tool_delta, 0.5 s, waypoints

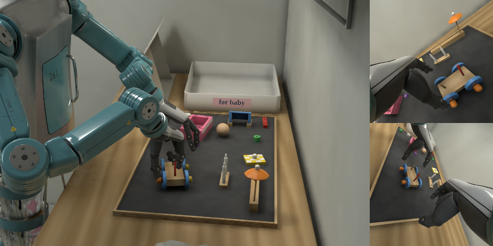R -34 658 1359, 0 100 0, 68 0 73, 39, tips 15 9 124, 15 84 126, 6 44 74. L -21 693 1575, 0 100 -7, -99 0 -11, 92, tips 15 6 124, 23 -99 126, 6 -104 125. Base. Camera 791, 0 37 93, 100 -1 0

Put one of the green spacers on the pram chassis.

R500500500500500500501t500500500i500500500m500500500 L450433500500498504456t500473500i500518499m500524500 B500500500
